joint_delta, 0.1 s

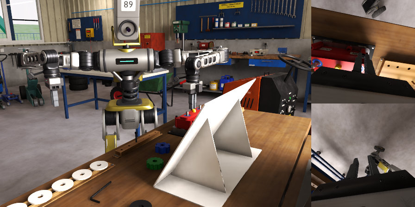R joints 110 82 -101 126 -83 95 -73, 330 -330 132, 1 0 -100, -89 -45 -1, 28. L joints 117 82 -119 132 -89 86 95, 310 312 83, 0 0 -100, -72 69 0, 9. Torso joints 380. Base. Camera 1502 28 412, -96 8 -25, 9 100 -2

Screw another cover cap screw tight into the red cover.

L480498520501497505219492 B500500500
